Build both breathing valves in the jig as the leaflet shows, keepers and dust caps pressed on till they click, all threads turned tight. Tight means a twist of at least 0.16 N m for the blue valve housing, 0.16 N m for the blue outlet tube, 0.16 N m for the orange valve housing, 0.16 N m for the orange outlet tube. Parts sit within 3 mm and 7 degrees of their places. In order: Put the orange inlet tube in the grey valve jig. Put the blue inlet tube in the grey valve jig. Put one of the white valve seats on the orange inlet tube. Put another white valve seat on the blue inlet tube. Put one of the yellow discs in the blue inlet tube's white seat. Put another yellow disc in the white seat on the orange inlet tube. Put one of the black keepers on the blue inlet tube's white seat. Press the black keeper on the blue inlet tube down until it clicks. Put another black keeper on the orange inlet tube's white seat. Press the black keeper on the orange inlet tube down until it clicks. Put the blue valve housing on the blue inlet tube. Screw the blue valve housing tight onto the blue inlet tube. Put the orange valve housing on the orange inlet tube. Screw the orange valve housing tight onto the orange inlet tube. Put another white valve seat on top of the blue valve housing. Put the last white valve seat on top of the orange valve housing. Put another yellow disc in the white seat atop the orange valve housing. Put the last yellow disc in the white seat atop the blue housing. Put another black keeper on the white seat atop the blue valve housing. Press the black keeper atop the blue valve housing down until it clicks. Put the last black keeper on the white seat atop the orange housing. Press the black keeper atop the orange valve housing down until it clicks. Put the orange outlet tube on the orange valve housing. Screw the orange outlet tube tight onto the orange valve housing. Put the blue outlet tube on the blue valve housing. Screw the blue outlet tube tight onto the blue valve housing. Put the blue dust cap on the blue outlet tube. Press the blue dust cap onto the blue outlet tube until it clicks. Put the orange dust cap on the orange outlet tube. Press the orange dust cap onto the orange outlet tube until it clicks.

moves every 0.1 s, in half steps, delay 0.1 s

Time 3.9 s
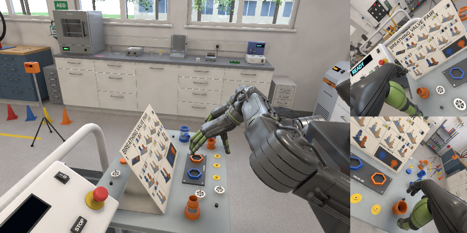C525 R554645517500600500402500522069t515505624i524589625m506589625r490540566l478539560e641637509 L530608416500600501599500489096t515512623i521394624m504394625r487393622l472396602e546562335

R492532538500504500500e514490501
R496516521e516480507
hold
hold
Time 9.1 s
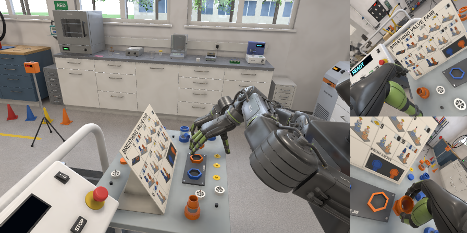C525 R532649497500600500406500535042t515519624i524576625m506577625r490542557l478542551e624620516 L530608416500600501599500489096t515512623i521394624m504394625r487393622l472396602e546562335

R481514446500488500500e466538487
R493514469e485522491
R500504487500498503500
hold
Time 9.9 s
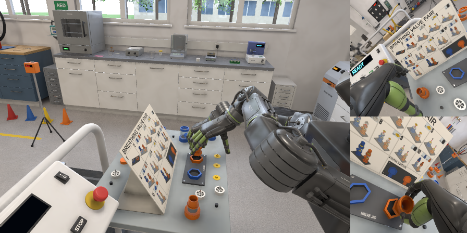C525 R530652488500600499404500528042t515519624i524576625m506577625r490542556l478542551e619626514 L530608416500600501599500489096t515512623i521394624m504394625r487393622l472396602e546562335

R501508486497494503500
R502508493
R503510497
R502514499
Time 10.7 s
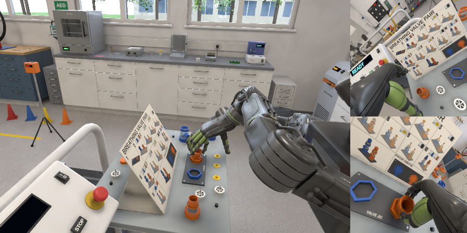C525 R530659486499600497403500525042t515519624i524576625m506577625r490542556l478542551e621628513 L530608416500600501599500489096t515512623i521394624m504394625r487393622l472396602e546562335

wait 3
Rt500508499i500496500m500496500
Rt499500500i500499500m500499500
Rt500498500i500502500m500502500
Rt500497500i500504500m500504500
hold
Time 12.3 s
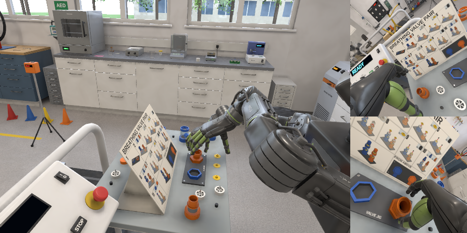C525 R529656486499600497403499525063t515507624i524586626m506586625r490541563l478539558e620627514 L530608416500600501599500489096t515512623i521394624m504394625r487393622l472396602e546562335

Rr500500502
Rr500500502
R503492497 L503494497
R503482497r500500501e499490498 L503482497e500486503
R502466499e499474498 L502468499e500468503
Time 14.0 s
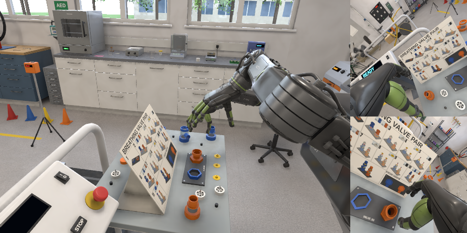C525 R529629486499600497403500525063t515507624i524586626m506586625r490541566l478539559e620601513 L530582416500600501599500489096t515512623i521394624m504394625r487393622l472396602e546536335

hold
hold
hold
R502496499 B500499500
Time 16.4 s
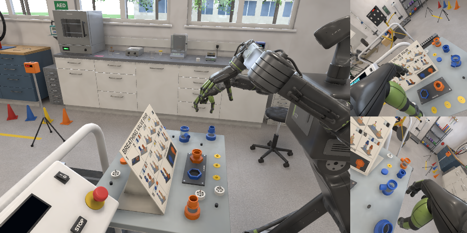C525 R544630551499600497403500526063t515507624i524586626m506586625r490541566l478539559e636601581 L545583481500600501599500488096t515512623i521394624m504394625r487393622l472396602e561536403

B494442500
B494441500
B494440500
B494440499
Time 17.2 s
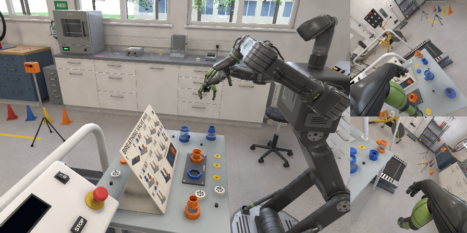C525 R556630603499600497403499526063t515507624i524586626m506586625r490541566l478539559e647601634 L556583533500600501599500488096t515512623i521394624m504394625r487393622l472396602e573536455

B493439500
B493439500
B494440499
B494441499
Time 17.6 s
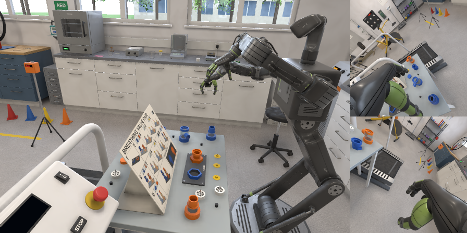C525 R562630633499600497403499526063t515507624i524586626m506586625r490541566l478539559e653601660 L563583563500600501599500488096t515512623i521394624m504394625r487393622l472396602e579536482

L500498497 B494442500
B494443500
B494444500
B495446499
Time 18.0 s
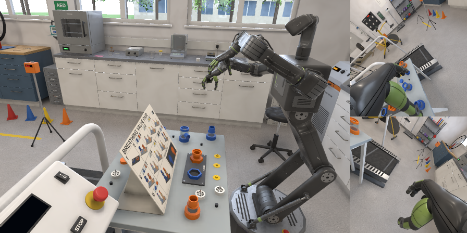C525 R567630655499600497403500526063t515507624i524586626m506586625r490541566l478539559e659601685 L568583584500600501599500488096t515512623i521394624m504394625r487393622l472396602e584536506

B495448500
B495451500
B495453500
B495454499
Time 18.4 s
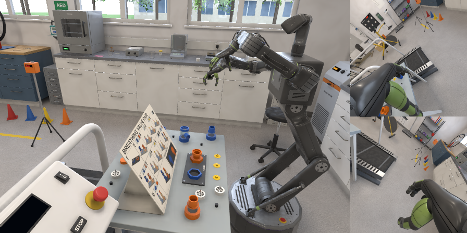C525 R572630677499600497403500526063t515507624i524586626m506586625r490541566l478539559e664601706 L573583607500600501599500488096t515512623i521394624m504394625r487393622l472396602e589536528

B495457500
B495460500
B496463500
B497465500
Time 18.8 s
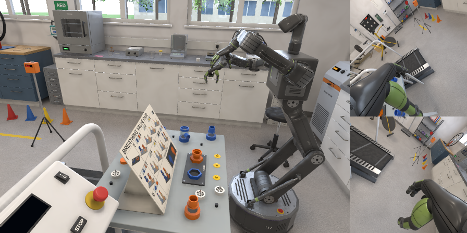C525 R577630696499600497403500526063t515507624i524586626m506586625r490541566l478539559e668601724 L577583625500600501599500488096t515512623i521394624m504394625r487393622l472396602e593536546

B497468500
B497472500
B497475499
B498478499
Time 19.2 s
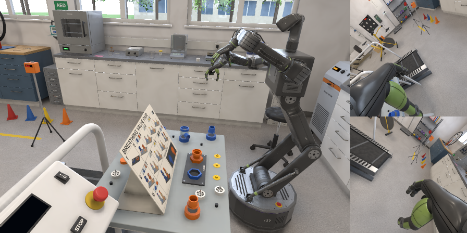C525 R579630709499600497403500526063t515507624i524586626m506586625r490541566l478539559e671601736 L580583638500600501599500488096t515512623i521394624m504394625r487393622l472396602e596536558

B498482500
B498486500
B499489500
B500492500
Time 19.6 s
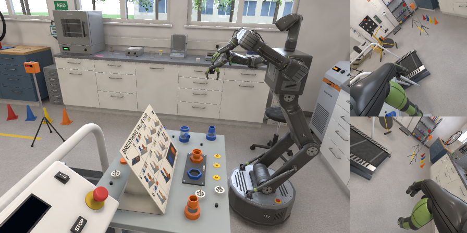C525 R582630716499600497404500526063t515507624i524586626m506586625r490541566l478539559e672601743 L582583646500600501599500488096t515512623i521394624m504394625r487393622l472396602e597536565

B500495500
B500498501
B504498505
B509496510
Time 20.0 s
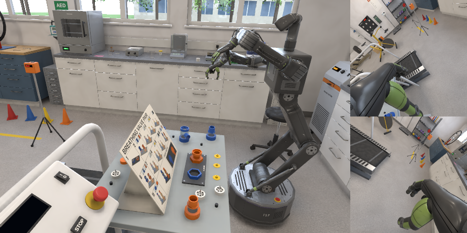C525 R581630718499600497403500526063t515507624i524586626m506586625r490541566l478539559e671601744 L582583647500600501599500488096t515512623i521394624m504394625r487393622l472396602e597536566

B515493516
B520490521
B526488526
B530486532
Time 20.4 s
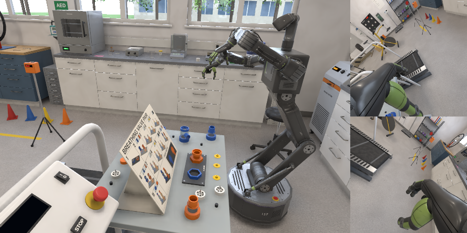C525 R569629716499600497402499521063t515507624i524586626m506586625r490541566l478539559e656601748 L574582646500600501600500493096t515512623i521394624m504394625r487393622l472396602e592536566

B535484537
B539482541
B543481545
B546479549
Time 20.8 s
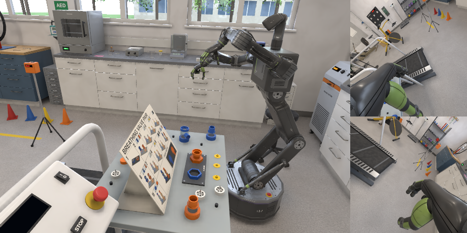C525 R543629711499600497400499509063t515507624i524586626m506586625r490541566l478539559e623601753 L555582641500600501600500505096t515512623i521394624m504394625r487393622l472396602e583536564

B550478552
B553477555
B556476558
B558475561
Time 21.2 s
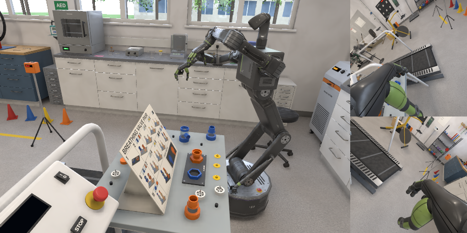C525 R508630699500600497400499493063t515507624i524586626m506586625r490541566l478539559e579601753 L531582632500600501598500521096t515512623i521394624m504394625r487393622l472396602e570536560

B560474563
B561474564
B562473564
B563473564
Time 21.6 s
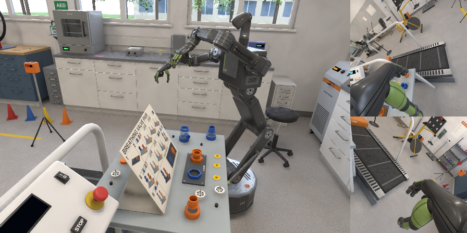C525 R469630677500600497403500474063t515507624i524586626m506586625r490541566l478539559e528602744 L505583616500600501592500540096t515512623i521394624m504394625r487393622l472396602e557536553

B562474564
B562474564
B561474563
B559475562
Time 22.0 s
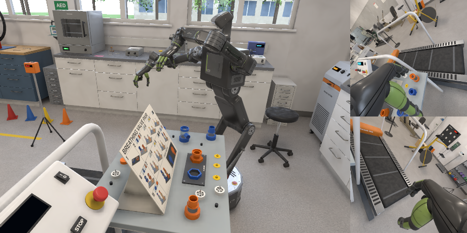C525 R434630648501600497410500455063t515507624i524586626m506586625r490541566l478539559e479601725 L481583595500600501582500557096t515512623i521394624m504394625r487393622l472396602e546536543

B557476560
B554476557
B551477553
B548479550
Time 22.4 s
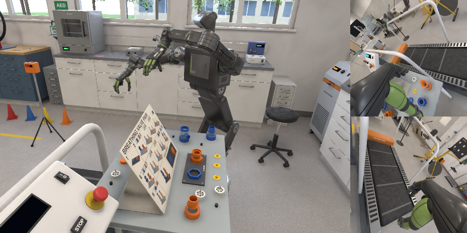C525 R408630615502600497420500440063t515507624i524586626m506586625r490541566l478539559e440601700 L464583571500600501571500571096t515512623i521394624m504394625r487393622l472396602e537536532

B545480547
B541481543
B537483539
B532486534
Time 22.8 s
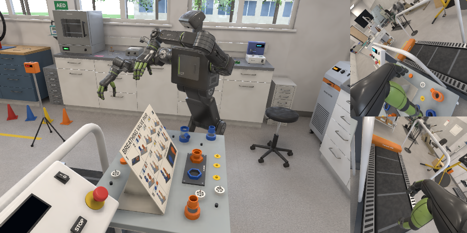C525 R393630587502600498429500430063t515507624i524586626m506586625r490541566l478539559e413601677 L454583552500600501560500580096t515512623i521394624m504394625r487393622l472396602e532536524

B527488529
B522489523
B517491518
B512494513
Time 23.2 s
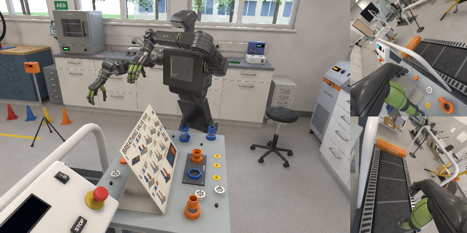C525 R385630569502600498435500424063t515507624i524586626m506586625r490541566l478539559e400601662 L450583539499600501553500585096t515512623i521394624m504394625r487393622l472396602e529536518

B507497507
hold
hold
hold
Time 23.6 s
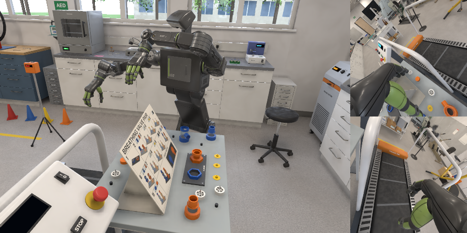C525 R384630565502600498437500423063t515507624i524586626m506586625r490541566l478539559e397601660 L449583536499600500552500586096t515512623i521394624m504394625r487393622l472396602e529536517

hold
hold
hold
hold
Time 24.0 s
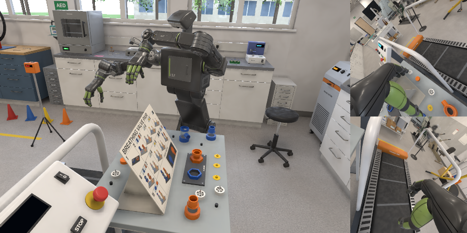C525 R384630565502600498437500423063t515507624i524586626m506586625r490541566l478539559e397601659 L449583537499600500552500586096t515512623i521394624m504394625r487393622l472396602e529536517

hold
hold
hold
hold
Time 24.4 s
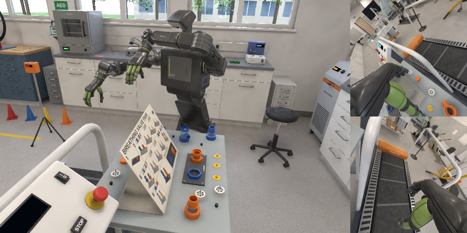C525 R384630565502600498437499423063t515507624i524586626m506586625r490541566l478539559e397601659 L449582537499600500552500586096t515512623i521394624m504394625r487393622l472396602e529536517

Li501500500r500505501
Lm501500500r500528499l501515506
Li502500500m502500500r501560478l505546502
Lr502559452l507563478
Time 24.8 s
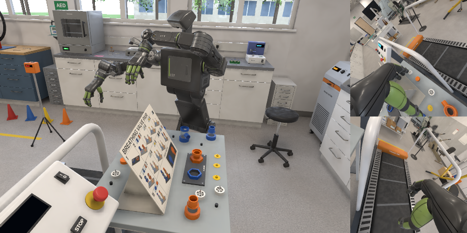C525 R384630565502600498437500423063t515507624i524586626m506586625r490541566l478539559e397601659 L449583537499600500552500586096t515512623i522395624m505394625r486426619l473415609e529536517

Lr504534447l506547454
Lr502508466l504519457
Ll500500479
Ll500498495
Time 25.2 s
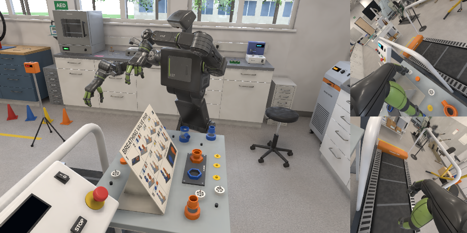C525 R384630565502600498437500423063t515507624i524586626m506586625r490541566l478539559e397601659 L449583537499600500552500586096t515512623i523394624m506394625r490460567l478461562e529536517

L507504502500504500500t500491501i501512501m500509500l500500497
L518514506500516500500t500488501i501515501m500512500
L530534509500528500500t500487501i500513500m500512500
L540562511500538500500t500495500i500504500m500505500
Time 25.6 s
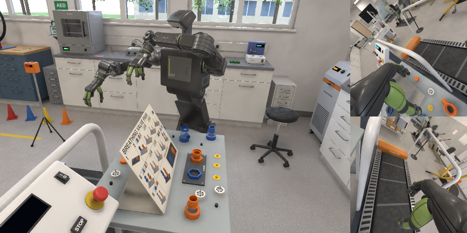C525 R384630565502600498437500423063t515507624i524586626m506586625r490541566l478539559e397601659 L452586538500600500561500579079t515501624i524409625m506405625r490460566l478461560e532539514

L544582513500544500500t500495500i500502500m500505500
L547590513500546500500t500493500i500504500r500500499
L547590516500546500500t500497500i500501500m500502500e548558464
L547590516502546499500m500502500e550556469
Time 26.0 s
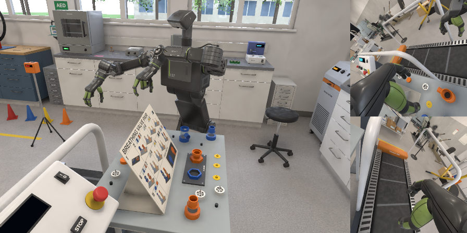C525 R384630565502600498437500423063t515507624i524586626m506586625r490541566l478539559e397601659 L461606540500600500584501554069t515494624i524412625m506409625r490460566l478461559e543551505

L547590516502544499500e550562472
L547590516501544502500e551566477
L545588515501546502500
L545590515500546500500
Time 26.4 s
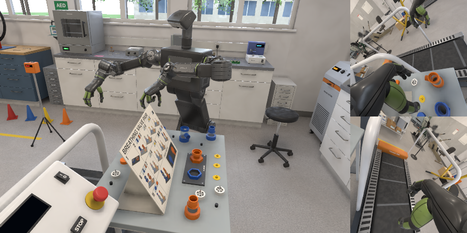C525 R384630565502600498437499423063t515507624i524586626m506586625r490541566l478539559e397601659 L470626543500600500598500522070t515495624i524411625m506411625r490460566l478461559e554565500

L545590515500544500500
L545586515500544500500
L541576513500540500500e531530500
L532558510500530500500e518516500
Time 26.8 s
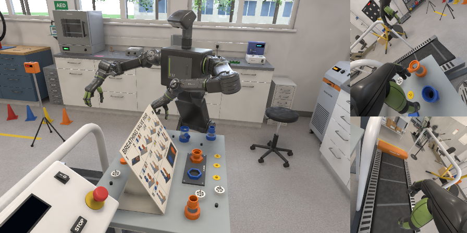C525 R384630565502600498437500423063t515507624i524586626m506586625r490541566l478539559e397601660 L479645546500600500599500489070t515495624i524411625m506411625r490460566l478461559e563575499

L521536506500520500500e513512500
L510516502
hold
hold
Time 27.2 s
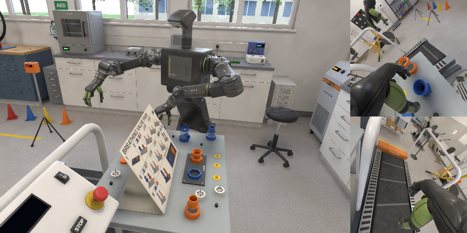C525 R384630565502600498437500423063t515507624i524586626m506586625r490541566l478539559e398601660 L482650547500600499598500480070t515495624i524411625m506411625r490460566l478461559e564577499

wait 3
L504496502
hold
hold
L503498500
